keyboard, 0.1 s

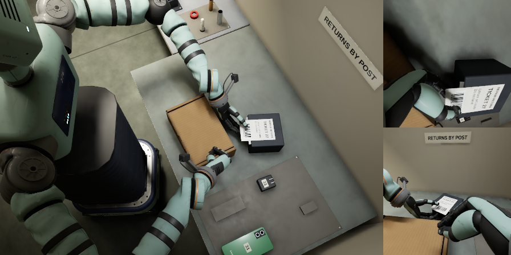R 44 867 280, -14 72 68, 98 0 21, 0, tips 11 34 104, 19 40 105, 3 41 105. L 144 946 390, 73 16 -66, 21 -98 0, 28, tips 13 -19 105, 18 -59 105, 3 -60 105. Base. Camera 1019, -3 92 38, 100 3 0

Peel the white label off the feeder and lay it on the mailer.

L> x4 thumb 0 -3 0 index 0 3 0 middle 0 3 0
